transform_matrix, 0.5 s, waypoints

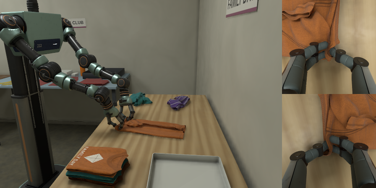R 611 -61 20, 21 33 -92, 98 0 22, 0, tips 0 -7 141, 12 9 144, -12 10 144. L 616 62 20, 20 -32 -93, -98 0 -22, 1, tips 0 8 141, 12 -9 144, -12 -11 144. Base. Camera 1145 -1145 565, -32 90 -28, 94 33 -3
right matrix: -0.073 0.975 0.209 0.611 0.946 0.001 0.325 -0.061 0.317 0.221 -0.922 0.020; gripper: 0.000; thumb: 0.000 -0.007 0.141; index: 0.012 0.009 0.144; middle: -0.012 0.010 0.144
left matrix: -0.069 -0.976 0.204 0.616 -0.948 0.000 -0.319 0.062 0.312 -0.216 -0.925 0.020; gripper: 0.001; thumb: 0.000 0.008 0.141; index: 0.012 -0.009 0.144; middle: -0.012 -0.011 0.144
base: 0.000 0.000 0.000

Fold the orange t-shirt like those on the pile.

right matrix: -0.067 0.979 0.193 0.614 0.946 0.001 0.325 -0.061 0.318 0.204 -0.926 0.019; thumb: 0.000 0.010 0.133; index: 0.012 -0.005 0.138; middle: -0.012 -0.006 0.139
left matrix: -0.065 -0.979 0.195 0.619 -0.948 0.000 -0.319 0.062 0.312 -0.206 -0.928 0.018; gripper: 0.000; thumb: 0.000 -0.008 0.133; index: 0.012 0.005 0.138; middle: -0.012 0.004 0.138
